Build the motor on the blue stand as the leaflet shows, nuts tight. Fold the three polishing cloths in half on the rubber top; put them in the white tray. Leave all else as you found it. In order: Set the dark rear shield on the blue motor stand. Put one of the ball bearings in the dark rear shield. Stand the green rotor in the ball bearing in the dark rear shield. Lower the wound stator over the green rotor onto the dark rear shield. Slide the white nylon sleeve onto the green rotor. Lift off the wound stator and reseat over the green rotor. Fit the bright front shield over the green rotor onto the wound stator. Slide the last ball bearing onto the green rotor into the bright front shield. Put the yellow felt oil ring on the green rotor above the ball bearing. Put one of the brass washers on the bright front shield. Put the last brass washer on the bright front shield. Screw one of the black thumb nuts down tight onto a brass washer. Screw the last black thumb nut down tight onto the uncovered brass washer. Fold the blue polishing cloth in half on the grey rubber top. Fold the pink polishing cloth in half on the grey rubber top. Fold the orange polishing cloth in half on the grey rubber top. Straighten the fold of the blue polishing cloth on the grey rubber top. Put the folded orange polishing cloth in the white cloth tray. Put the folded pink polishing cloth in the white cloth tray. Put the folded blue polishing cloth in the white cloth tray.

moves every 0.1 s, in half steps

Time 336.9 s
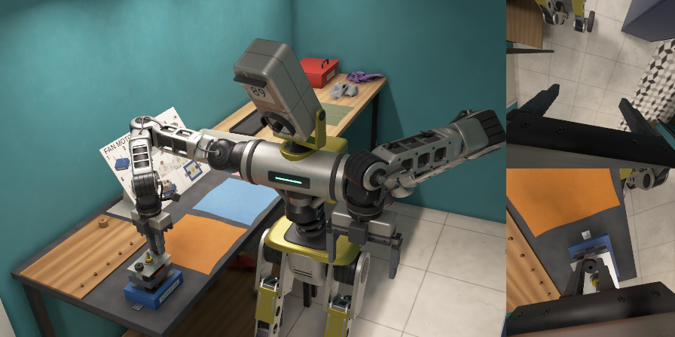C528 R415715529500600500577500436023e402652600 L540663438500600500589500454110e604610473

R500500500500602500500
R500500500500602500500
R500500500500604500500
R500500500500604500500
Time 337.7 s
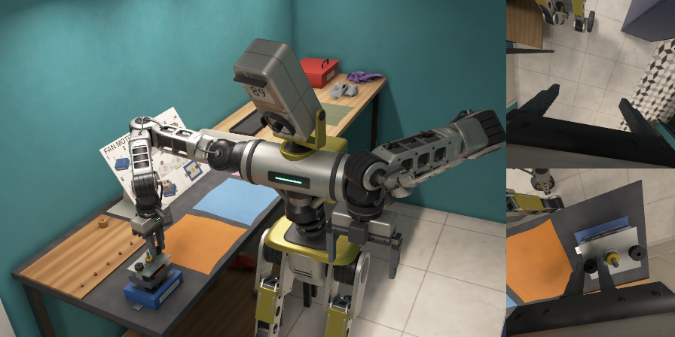C528 R415715529500600500438500422023e402653599 L540663438500600500589500454110e604610473

R500500500500604500500e500504502
R500500500500604500500
R500500500500604500500
R500500500500602500500
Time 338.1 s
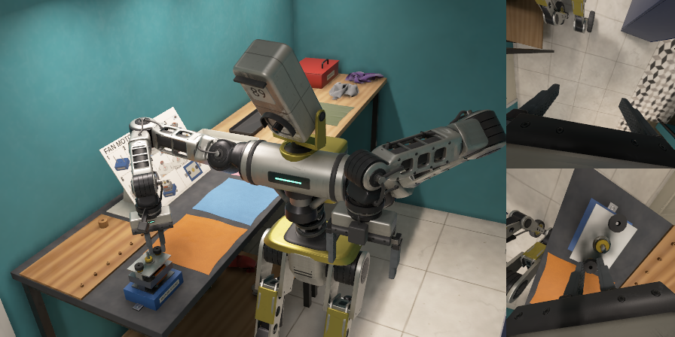C528 R415715529500600500401500486023e402653599 L540662438500600500589500454110e604610473

R500500500500586500500
R500500502500564500500
R500500502500536500500
R500500500
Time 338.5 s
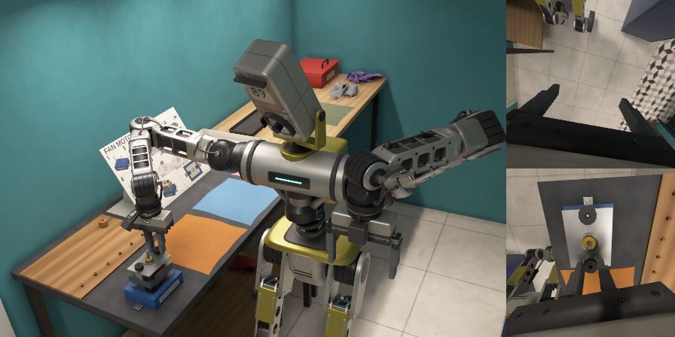C528 R415715529500600500405500532024e402653599 L540662438500600500589500454110e604610473

hold
hold
R500500500500510500500
R500500500500522500500
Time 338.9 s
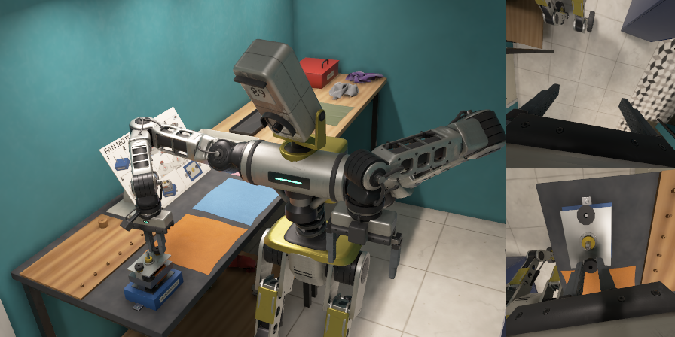C528 R415715529500600500406500535024e402653599 L540663438500600500589500454110e604610473

R500500500500534500500
R500500500500544500500
R500500500500546500500
R500500500500548500500
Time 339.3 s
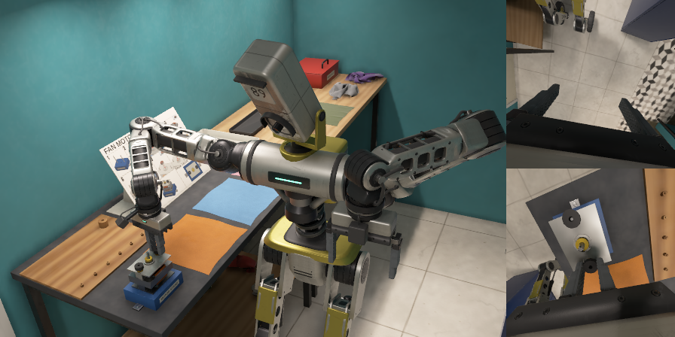C528 R415715529500600500420500560024e402653599 L540663438500600500589500454110e604610473

R500500500500550500500
R500500500500548500500
R500500500500540500500
R500500500500530500500
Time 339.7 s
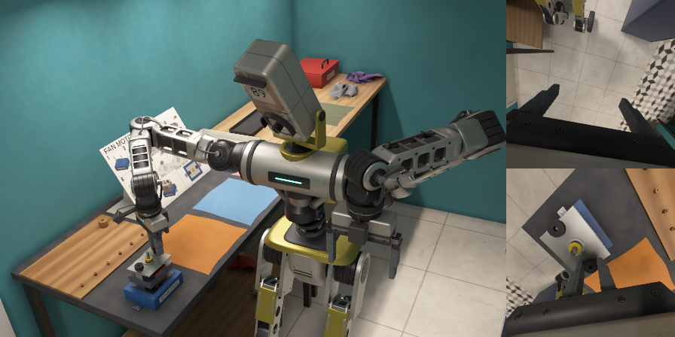C528 R415715529500600500443500582024e402652599 L540663438500600500589500454110e604610473

R500500500500516500500
hold
hold
R500500500500526500500
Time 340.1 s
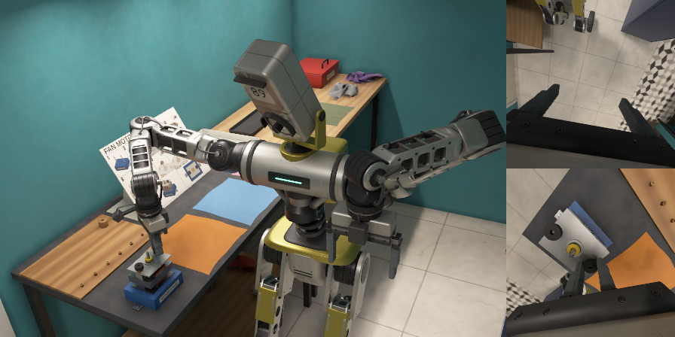C528 R415715529500600500449500586024e402652599 L540663438500600500589500454110e604610473

R500500500500544500500
R500500500500532500500
hold
hold
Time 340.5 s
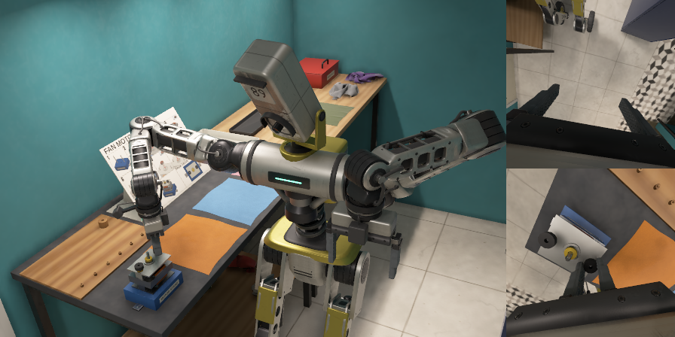C528 R415715529500600500467500594023e402652599 L540663438500600500589500454110e604610473

R500500500500522500500
R500500500500538500500
R500500500500530500500
R500500500500514500500
